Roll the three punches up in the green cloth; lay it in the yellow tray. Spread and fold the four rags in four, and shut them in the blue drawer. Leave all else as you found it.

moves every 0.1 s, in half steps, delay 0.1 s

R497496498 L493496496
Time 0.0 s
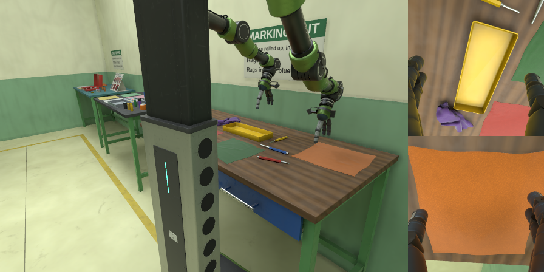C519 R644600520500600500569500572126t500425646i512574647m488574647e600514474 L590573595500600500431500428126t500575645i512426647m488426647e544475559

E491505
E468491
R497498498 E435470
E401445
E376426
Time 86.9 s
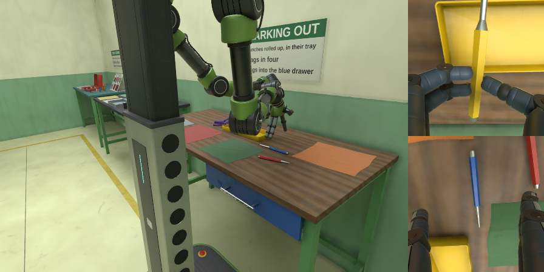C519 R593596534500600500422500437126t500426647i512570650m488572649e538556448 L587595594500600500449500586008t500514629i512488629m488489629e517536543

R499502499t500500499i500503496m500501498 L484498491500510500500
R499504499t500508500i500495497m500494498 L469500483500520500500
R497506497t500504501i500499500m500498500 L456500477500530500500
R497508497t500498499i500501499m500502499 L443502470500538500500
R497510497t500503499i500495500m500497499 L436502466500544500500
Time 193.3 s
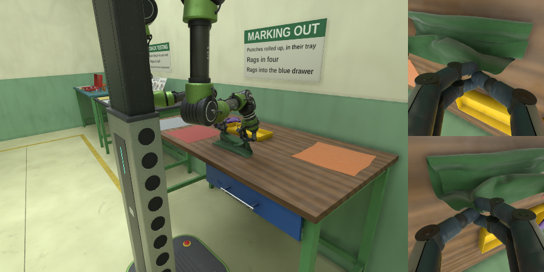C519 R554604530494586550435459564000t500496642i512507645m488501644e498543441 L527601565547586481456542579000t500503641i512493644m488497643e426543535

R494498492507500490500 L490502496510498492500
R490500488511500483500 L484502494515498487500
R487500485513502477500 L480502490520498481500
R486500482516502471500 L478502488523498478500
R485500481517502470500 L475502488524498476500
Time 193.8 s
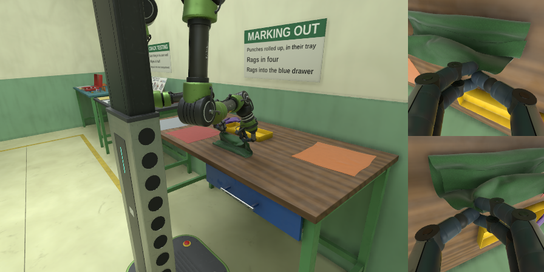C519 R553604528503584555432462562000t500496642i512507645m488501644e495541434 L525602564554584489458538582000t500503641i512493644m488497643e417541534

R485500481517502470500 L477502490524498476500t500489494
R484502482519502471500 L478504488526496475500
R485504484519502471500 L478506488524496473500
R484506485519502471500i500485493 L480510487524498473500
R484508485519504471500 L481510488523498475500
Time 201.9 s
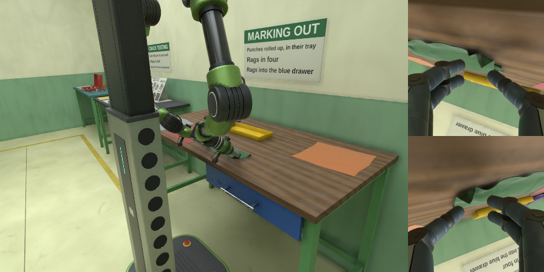C519 R532612506537559572422478558030t500476646i512523647m488523647e520531406 L497612549579559518464520591029t500524645i512478647m488477647e401531567

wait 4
L500500500
L503500500
hold
hold
L500500500
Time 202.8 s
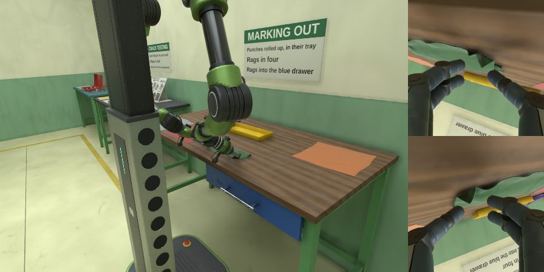C519 R532612506537559572422478558030t500476646i512523647m488523647e520531406 L498612549579559518464520591029t500524645i512478647m488477647e401531567

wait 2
R501498501496498499500i500501500m500501500 L500498503503502503500t500501500i500499500m500499500
R504496501491494498500t500498500i500502500m500502500 L502496504505504507500t500502500i500498500m500498500
R509490502483490495500 L506490508508508515500
R513488504476488494500t500497500i500502500m500502500 L509486511511512521500t500502500i500497500m500498500
R516484506470484494500m500502500 L512484514514516526500t500502500m500498500
R517482508466482493500t500498500i500503500m500503500 L512482516517518529500t500503500i500497500m500497500
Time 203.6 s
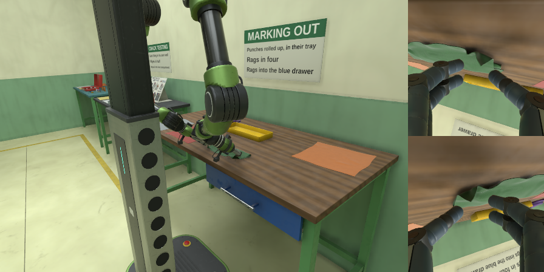C519 R533611507535564568418486556034t500473646i512525647m488525647e515531405 L498611550575564517467514593034t500526645i512475647m488475647e398531563

R519482509466478493500i500502500 L512482516516520530500t500502500
R519482509466476493500t500498500i500503500m500502500 L514482518516522530500t500502500i500498500m500498500
R520484510466476493500 L516484518516524530500
R520488510466474493500t500498500m500502500 L516486518516526530500t500502500i500498500m500498500
R520492513467472492500 L519492518516528530500
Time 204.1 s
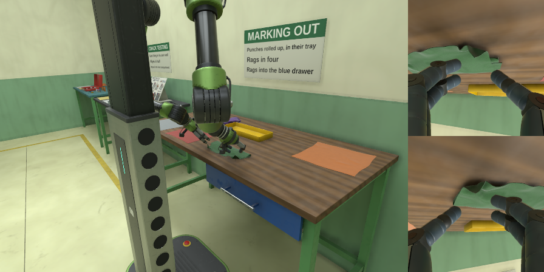C519 R537608508529578556410502544039t500471646i512528647m488528647e506532406 L501608553562577514480498598039t500529646i512472647m488472647e395532553

R519498515467470492500t500498500i500501500m500502500 L521498516517530529500t500502500m500498500
R519500518469470493500 L522502515517532529500
R521502519469468493500i500502500 L522502515515532528500i500498500
R521504519470466494500m500501500 L525504514514532526500t500501500m500499500
R519504518470466494500t500499500i500502500m500502500 L523504516513534528500t500501500m500498500
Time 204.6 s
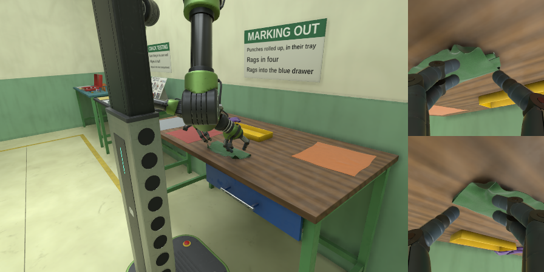C519 R541608511523587543404514523043t500469646i512530647m488530647e499534411 L505608556548587511502486599043t500531646i512470647m488470647e397534545

R519504518470464497500 L525504514513536528500
R519504518472464498500t500498500i500502500 L525504514511536526500t500502500i500499500
R519504518472464498500 L523504516510536528500
R521504519473462500500t500498500m500502500 L523504516508538527500t500502500i500498500m500498500
R519506518473462500500 L523504516507538525500
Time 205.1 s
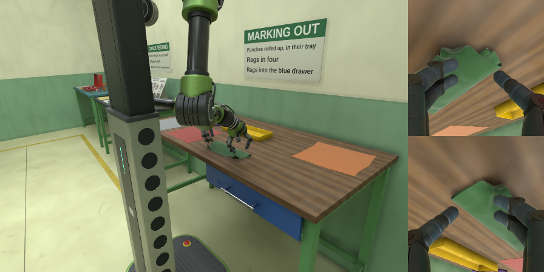C519 R544609515516594529402518496047t500467646i512532647m488531647e496537418 L509609559533594508529482594047t500533645i512469647m488469647e403537539

R521504519473460503500t500498500i500502500 L525504514507540525500t500502500i500498500
R519504518473460503500 L525504514504540525500t500501500
R519504520475460504500m500502500 L525504514504540525500t500502500i500498500m500498500
R518504519476458505500 L523504516501540525500t500501500
R521504519478458507500t500499500i500501500 L523504516501542525500t500502500
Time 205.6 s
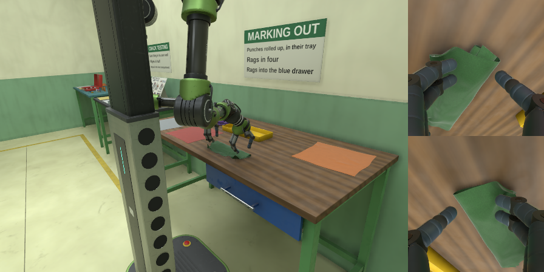C519 R548610518508599515407513466050t500465646i512533647m488533647e495540427 L514610562517598504556487582051t500535645i512467647m488467647e411540536

R519504518479458508500 L523504516500542524500t500501500
R519504518479462508500i500501500 L520504513498540523500
R516502515483468506500 L517502511498532517500
R510502509487476505500 L513502507498524511500
R504500504 L507500504499514507500
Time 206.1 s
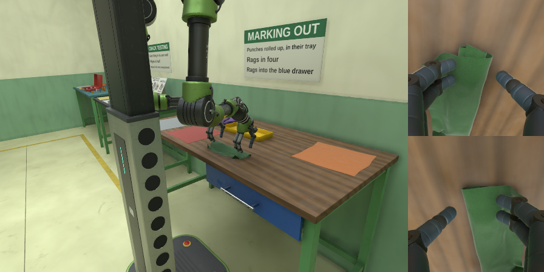C519 R551611522501600502418502443052t500465646i512534647m488534647e497542435 L518611565503600501576498565053t500536645i512466647m488466647e420542535

R501498501497492503500
hold
hold
R499500499
hold
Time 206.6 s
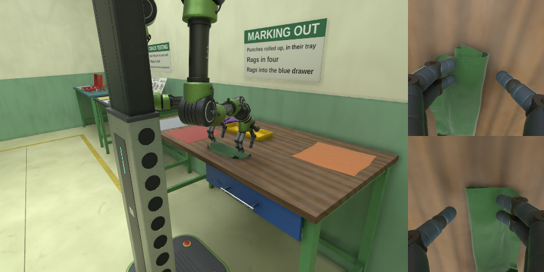C519 R552611522499600500421499438052t500465646i512534647m488534647e497542437 L518611565500600500579500561053t500536645i512466647m488466647e421542535

hold
hold
hold
L497498497
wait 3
R496506496t500498500i500502500m500502500 L497508497t500501500i500498500m500498500
R491514495t500497500i500503500m500503500 L495516493t500502500i500497500m500497500
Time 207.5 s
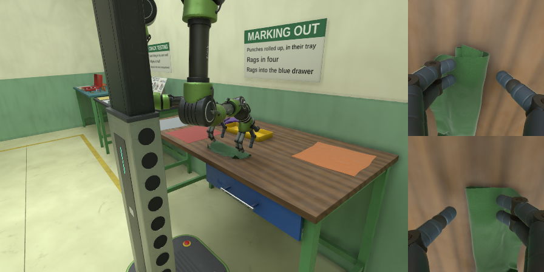C519 R552611522499600500421499438053t500465646i512534647m488534647e497542436 L518611565500600500579500561053t500536645i512466647m488466647e421542535

R490524493 L494524492
R490526493 L495526490t500502500
R493526493 L495526493
R496524496 L498524496
R497520497 L499520499
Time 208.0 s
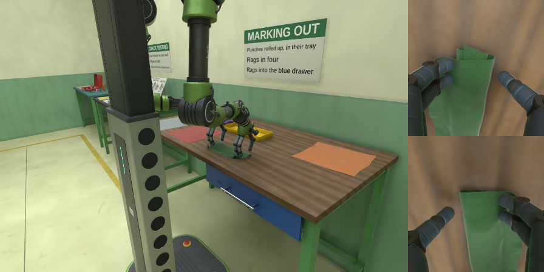C519 R550616521499600500421499438057t500462646i512537647m488537647e497542436 L518616564500600500579500561057t500538645i512463647m488463647e421542535

R499516499 L499516499
R499510499 L499510499
hold
L499502499
hold
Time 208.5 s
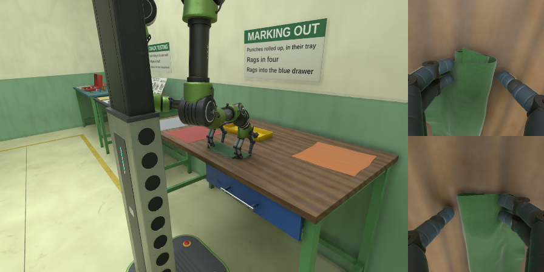C519 R550619521499600500421499438057t500462646i512537647m488537647e497542436 L518619564500600500579500561058t500538645i512463647m488463647e421542536

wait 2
R499500499
R499502499 L499502499
R499504499
R499504499
hold
L499502499
hold
Li500499499
R499504499
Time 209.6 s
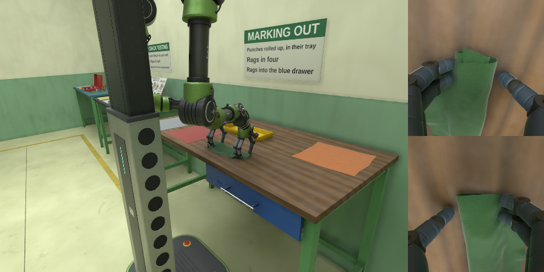C519 R550619521499600500421499438057t500462646i512537647m488537647e497542436 L518619564500600500579500561058t500538645i512463646m488463647e422542536

hold
L499502501i500499500m500499500
hold
Li500500501
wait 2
Rt500502500i500499500m500498500 Lt500498500i500501500m500501500
Rt500506499i500496500m500495499 Lt500494499i500505499m500505499
R499502499t500502499i500498500m500498499 Lt500497500i500502500m500502500
Rt500506499i500494500m500495499 Lt500493499i500506500m500506500
Rt500501500i500499500m500499500 Lt500499500i500500501m500500501
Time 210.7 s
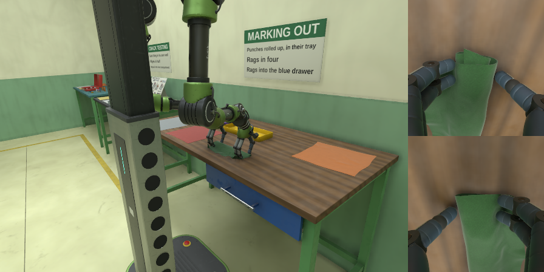C519 R550619521499600500421499438051t500466645i512535646m488534646e497542436 L517619564500600500579500561051t500534645i512465646m488466646e422542536

R500504500t500505500i500496500m500496500 L500502500t500495500i500504500m500504500
Rt500499501i500498501m500500501 Lt500493499i500506499m500506499
Rt500503500i500498500m500498500 Lt500494499
Rt500507499i500494500m500495500 Lt500491498i500508499m500508499
R499502499t500512497i500490499m500491499 Lt500494499i500506500m500506500
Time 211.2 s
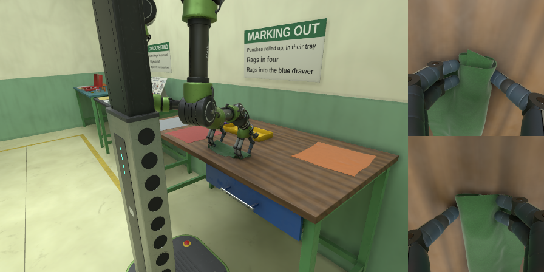C519 R550619521499600500421499438044t500471645i512533646m488531646e497542437 L517619564500600500579500561036t500525644i512472645m488472645e422542536

Rt500517495i500485498m500486497 Lt500493499i500507500m500507500
Rt500515495i500485497m500486497
R500502500t500508498i500491498m500491498 L499502499t500498500i500503500
R500502500t500501501i500497500m500497500 Lt500501501
R500502500t500497503i500501502m500500501 Li500500501m500500501
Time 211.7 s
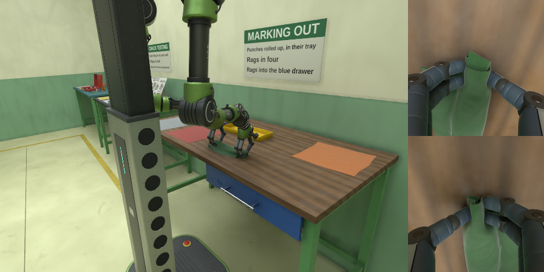C519 R550619521499600500421499438013t500487641i512517644m488517644e497542436 L518619564500600500579500561024t500519643i512478645m488478645e422542536

R499504499t500496503i500502502m500502502 Lt500502502i500499501
hold
Rt500497502i500502502
hold
Ri500503501
Rt500498500m500502501
Rt500496500i500505501m500504501 Lt500503501i500498501m500499501
R500504497t500493501i500507502m500507502 Lt500504501i500497501m500497501
Rt500493501 Lt500505501
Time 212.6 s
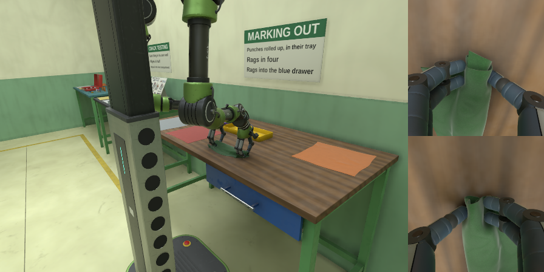C519 R550619521499600500421500438021t500480645i512518645m488518645e497542436 L518619564500600500579500561026t500521645i512478646m488478646e422542536

Rt500494501i500507502m500508502 Lt500505500i500497501
R497504497t500495501i500507502 L499502499t500505500i500496501m500497501
R497504497i500507502m500507502 Lm500496501
Ri500507501m500507501 Li500496501
R497504497t500502499i500501500m500501500 Lt500498499i500501500m500501500
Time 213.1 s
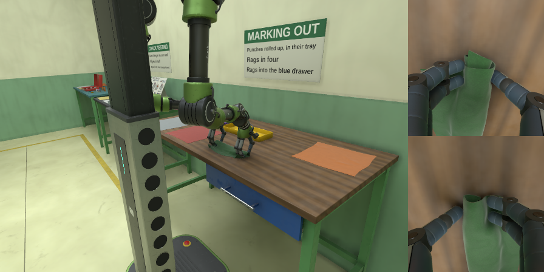C519 R550619521499600500421500438033t500473646i512523646m488523646e497542437 L518619564500600500579500561034t500527645i512476646m488477646e422542536

Rt500507498i500496499m500496499 Lt500492498i500505499m500505499
Rt500512497i500492499m500491499 Lt500486496i500510497m500510497
R499502499t500515495i500488497m500488497 Lt500485496i500511497m500511497
Rt500509497i500492498m500492498 L500502500t500490497i500508498
Rt500503500i500496500m500495500 Lt500497500i500503500m500504500
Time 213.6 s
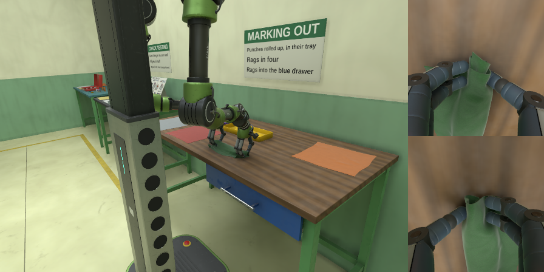C519 R550619521499600500421499438013t500486642i512516644m488516644e497542436 L517620564500600500579500561012t500514642i512485644m488484644e422542536

R500502500t500498502i500500501m500499501 Lt500501502m500502501
R499502499t500497502i500502502m500501501 L500502500t500503502i500499502m500500501
Rt500497502m500501501 Lt500503502i500498502m500500501
hold
Rt500498501m500502501 Lt500502501
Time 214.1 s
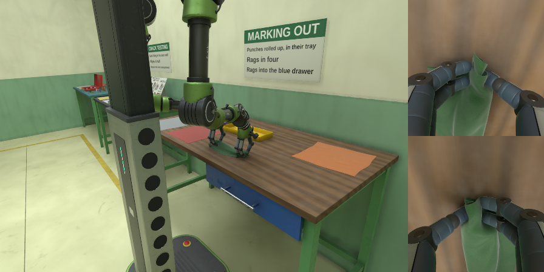C519 R550619521499600500421500438013t500484644i512514645m488515645e497542436 L518619564500600500579500561014t500516644i512486645m488485645e422542536

R500504497 Lt500502501
Ri500502501 Li500498501m500499501
Rt500498501i500504502m500503502 Lt500503501i500496501m500498501
Rt500496501i500505502m500505502 L499502499t500504501i500495501m500496501
Ri500506502 Lt500504501i500494501m500495501
Rt500496501i500506502m500506502 Lt500504501
R497504497i500507502 Lt500504501i500495501m500496501
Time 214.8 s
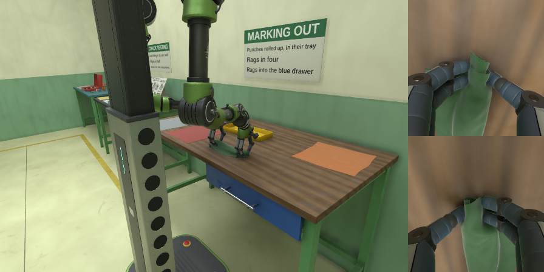C519 R551619521499600500421500438019t500480645i512516646m488517646e497542436 L518619564500600500579500561021t500519645i512482646m488482646e422542536

R497504497t500502500i500501501m500501501 Lt500499500i500500501m500500501
R497504497t500506498i500497499m500497499 L497504500t500494498i500504499m500504499
Rt500509497i500495499m500495499 Lt500490496i500508498m500507498
Lt500489496i500508498m500508498
Rt500508497i500494498m500493498 L500502500t500487495i500510497m500511497
Rt500509497i500493498m500492498 Li500508497
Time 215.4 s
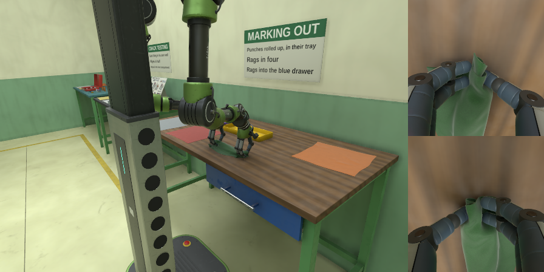C519 R550619521499600500421499438009t500487643i512513645m488514645e497542436 L517620564500600500579500561007t500511642i512488644m488486645e422542536

Rt500513494i500489496m500488496 Lt500488495i500511496m500512496
Rt500512495i500490497m500488496 L500502500t500488495
Lt500489495
R500502497t500508497i500494499m500491497 Lt500490496i500509497
R500504497t500507497i500495498 Lm500510497
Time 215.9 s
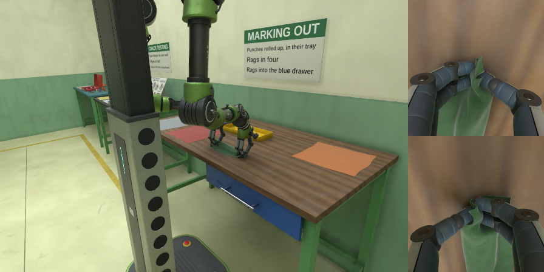C519 R550619521499600500421500438000t500492642i512507644m488510645e497542436 L518620564500600500579500561003t500509642i512490644m488489644e422542536

Rt500506498i500496499m500493498 L499504501t500491496i500508497m500509497
Rt500505498i500497499m500494498 Lt500492497
Rt500504499i500498500m500495499 Li500507498m500508498
Rt500509496i500494498m500491497 L499502501t500487494i500511496m500512496
Rt500512495i500492497m500489496 Lt500486493i500512495m500513495
Rt500514493i500490496m500487495 Lt500485493i500513495
Rt500515493m500486495 Lm500513495
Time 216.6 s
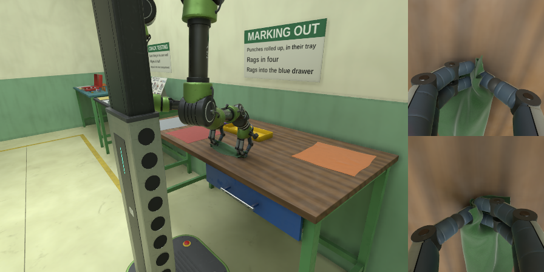C519 R550619521499600500421500438000t500492642i512506644m488510645e497542436 L518620564500600500579500561002t500508642i512490645m488489645e422542536

R501502499
Ri500490495 L499504499m500514495
R501504499i500489495
Rm500485494
L499504501
L499502501m500514494
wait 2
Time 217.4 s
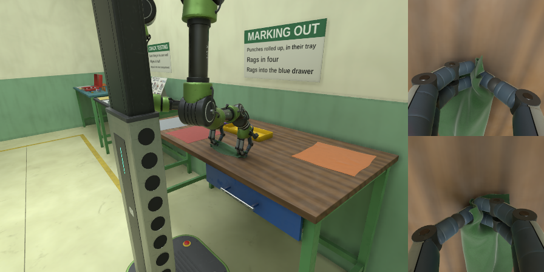C519 R550619521499600500421499438000t500492642i512506644m488510645e497542436 L518619564500600500579500561002t500508643i512490645m488489645e422542536

hold
R499498499 L499498501
R499494499 L499494501
R499490499 L499488501
R500486500t500515492 L499484499i500514494
R500482500 L499482499
R499480499 L499480499
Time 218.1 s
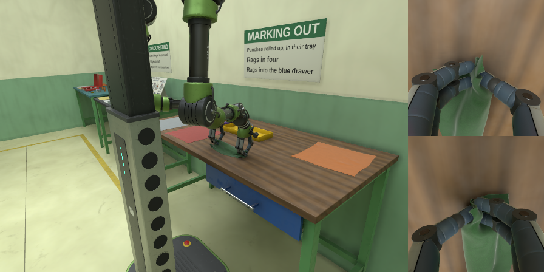C519 R550618521499600500421499438000t500492642i512506644m488510645e497542436 L518618564500600500579500561001t500508642i512490645m488490645e421542535

R499480499 L499480499t500485492
R499480499 L499480499
R500480500 L497482500
R500482500 L497482500t500485493
hold
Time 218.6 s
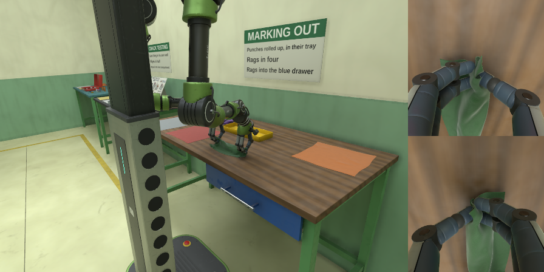C519 R550614521499600500421499438000t500492642i512506644m488510646e497542435 L518614564500600500579500561000t500508642i512490645m488492645e421542535

R499492499 L499492499
hold
Li500514494
Lt500485492
hold
Lm500512495
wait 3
Lm500513494
